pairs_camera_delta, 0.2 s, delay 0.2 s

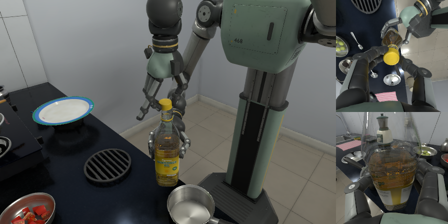R -2 126 688, -15 67 -73, -99 -9 13, 68, tips 0 -43 144, 23 42 146, 0 43 146, -23 43 147. L -4 -24 593, 2 84 55, 87 -28 40, 27, tips 0 21 144, 23 -16 146, 0 -24 146, -23 -87 141. Camera 625, -1 -86 -51

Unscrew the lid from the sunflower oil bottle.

R: position x=-19 y=+5 z=-16 rotation rx=+3.2 ry=-6.4 rz=+12.2 grip=-15 thumb thumb_x=+0 thumb_y=+41 thumb_z=-12 index index_x=+0 index_y=-25 index_z=-4 middle middle_x=+0 middle_y=-25 middle_z=-4 ring ring_x=+0 ring_y=-24 ring_z=-4 | L: position x=+0 y=-8 z=-6 grip=-15 thumb thumb_x=+0 thumb_y=-34 thumb_z=-18 index index_x=+0 index_y=+26 index_z=-12 middle middle_x=+0 middle_y=+33 middle_z=-15 ring ring_x=+0 ring_y=-1 ring_z=+0
